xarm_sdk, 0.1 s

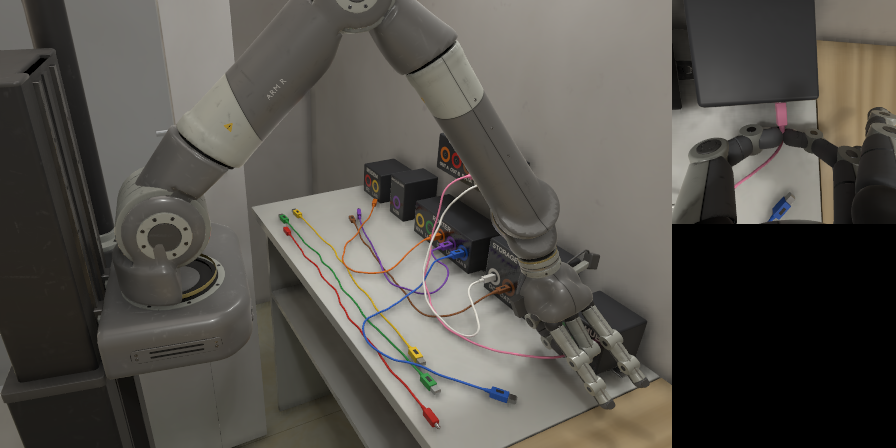R 667 -140 39, 34 -21 -92, 6 -97 24, 0, tips 0 -14 157, 30 113 167, 0 8 158, -30 109 169. Camera 123 -699 648, 22 85 -47, 97 -25 0
arm.set_servo_cartesian([666.5, -139.9, 39.0, 165.2, -18.8, 8.1])
arm.set_gripper_position(0)
arm.move_thumb(0.0, -13.8, 156.5)
arm.move_index(30.3, 112.7, 167.0)
arm.move_middle(0.0, 8.3, 157.7)
arm.move_ring(-30.3, 109.3, 169.4)

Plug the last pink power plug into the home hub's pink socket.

arm.set_servo_cartesian([678.4, -137.9, 38.9, 165.1, -19.0, 8.4])
arm.move_thumb(0.0, -12.7, 156.5)
arm.move_index(30.3, 111.7, 168.0)
arm.move_middle(0.0, 7.3, 158.7)
arm.move_ring(-30.3, 111.3, 167.4)
